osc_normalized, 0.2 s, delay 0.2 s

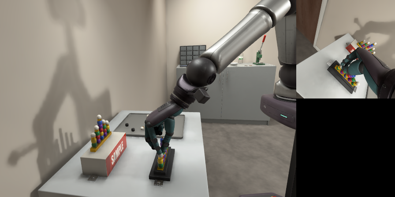R 645 269 84, 0 0 -100, 100 0 0, 0, tips 15 41 125, 24 51 126, 7 52 126, -10 40 66, -21 39 60. Base. Camera 691 768 365, -3 -96 -26, -100 5 -5

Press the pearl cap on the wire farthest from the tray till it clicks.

[-0.005, -0.006, -0.049, 0.000, 0.000, 0.000, 1.00, 0.001, -0.022, 0.009, 0.005, 0.014, 0.003, 0.002, 0.012, 0.006, 0.000, 0.000, -0.007, 0.006, 0.000, -0.001, 0.000, 0.000, 0.000]
